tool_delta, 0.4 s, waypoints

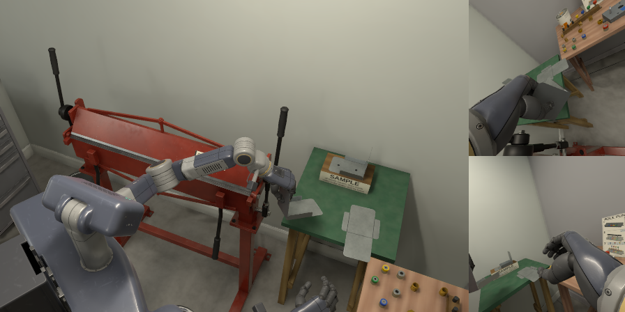R 223 1017 561, 30 32 90, 83 -55 -8, 31, tips 15 24 124, 21 70 126, 4 70 125, -12 69 122, -28 72 109. L 164 1043 882, 10 99 4, -99 9 11, 0, tips 20 -46 122, 23 -56 127, 4 -50 126, -12 -46 119, -28 -49 109. Base. Camera 1945, 0 69 72, 100 0 0

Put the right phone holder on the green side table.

R493518504485501532501t500500500i500500500m499500500r500499500l501500499 L478456549493486470500t497475486i496520491m501504498r500503498l500500500
